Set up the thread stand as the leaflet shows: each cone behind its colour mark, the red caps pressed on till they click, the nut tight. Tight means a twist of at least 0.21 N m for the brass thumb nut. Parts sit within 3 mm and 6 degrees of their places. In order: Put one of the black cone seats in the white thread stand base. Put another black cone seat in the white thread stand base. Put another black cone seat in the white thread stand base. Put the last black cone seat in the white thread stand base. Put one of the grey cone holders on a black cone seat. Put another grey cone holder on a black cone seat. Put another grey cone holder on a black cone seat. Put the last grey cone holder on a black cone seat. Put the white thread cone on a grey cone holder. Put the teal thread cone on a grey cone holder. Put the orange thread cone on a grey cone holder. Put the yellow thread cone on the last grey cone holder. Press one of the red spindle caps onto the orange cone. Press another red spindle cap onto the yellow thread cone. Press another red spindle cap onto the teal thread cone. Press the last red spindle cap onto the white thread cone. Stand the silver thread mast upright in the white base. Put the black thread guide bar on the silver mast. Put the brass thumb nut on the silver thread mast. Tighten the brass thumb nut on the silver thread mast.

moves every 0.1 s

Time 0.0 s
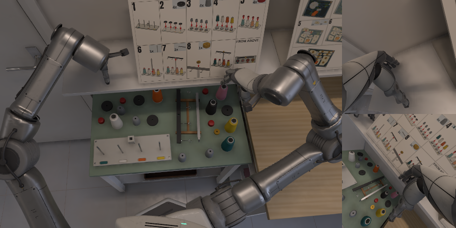C565 R549692355500600500456500590104t509490633i525612635m507613635r489613631e622698314 L436692384500600500544500410104t509510633i525388635m506387635r489387631e394663295

R500499498 L499499498
R500498498 L499498498
R499495499e500496500 L500495498e502497502
R499491499e500492500 L500491498e502493502
R500487498e500488500 L500487498e502489502
R500484498e500485500 L499484498e502486502
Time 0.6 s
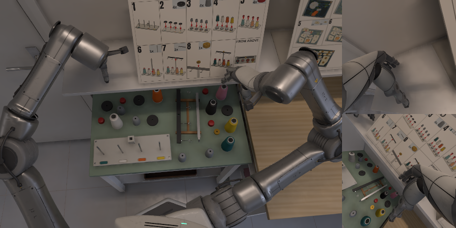C565 R549689355500600500456500590104t509490633i525612635m507613635r489613631e621695314 L436688384500600500544500410104t509510633i525388635m506387635r489387631e394660295

R499480498e500482500 L500480499e502483502
R499477498e500478500 L499477499e502480502
R500474499e500476500 L499474498e503478501
R500474499e499476500 L500474498e503478501
R499476498e500477500 L500476498e503479501
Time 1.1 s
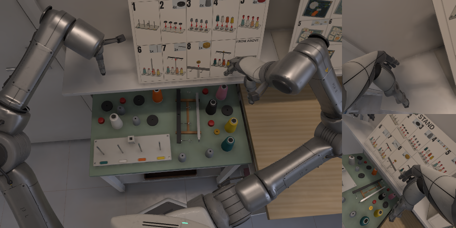C565 R549676355500600500456500590104t509490633i525612635m507613635r489613631e621683314 L436676384500600500544500410104t509510633i525388635m506387635r489387631e394649295

R499478498e500479500 L500479498e502480502
R499479498e500480500 L499480498e501481502
R500479498e500480500 L499479499e502481502
R500478498e500480500 L500478498e502481502
R500477498e500478500 L500477498e502480502
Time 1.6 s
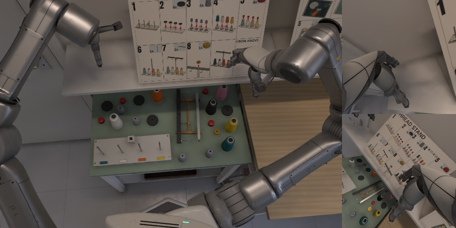C565 R549665355500600500456500590104t509490633i525612635m507613635r489613631e621672314 L436664384500600500544500410104t509510633i525388635m506387635r489387631e394637295

R499477498e500478500 L500477498e502479502
R499479498e500479500 L499478498e502480502
R499478499e500479500 L499478498e502480501
R499478499e500480500 L499479498e502481501
R500480498e500482500 L500481498e502482502
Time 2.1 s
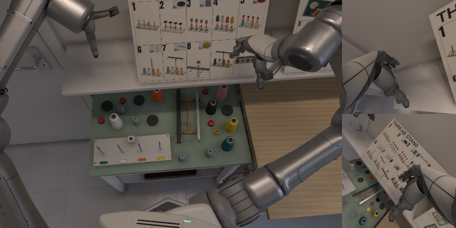C565 R549653355500600500456500590104t509490633i525612635m507613635r489613631e621660314 L436653384500600500544500410104t509510633i525388635m506387635r489387631e394625295

R500480498e500481500 L500480498e502482502
R499479498e500480500 L499478499e502481502
R499479498e500480500 L499479498e502481502
R499480498e500481500 L499481498e501482502
R500479498e500480500 L500479498e502481502
